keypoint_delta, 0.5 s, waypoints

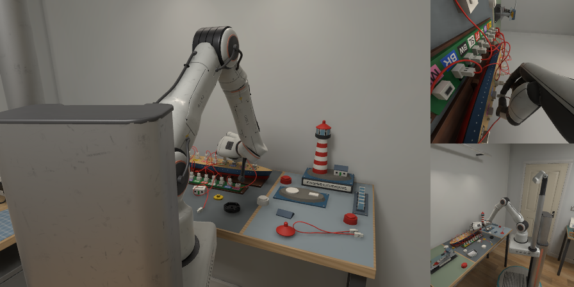R 81 448 1261, 31 52 80, -87 -18 46, 0, tips 22 53 154, 26 79 157, 9 64 88, -14 62 78, -32 60 71. Base. Camera 534, -1 29 96, 100 2 0

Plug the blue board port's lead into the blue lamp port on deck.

R498501499t503513494i502487493m500500500r500500501l500500500 B500501500
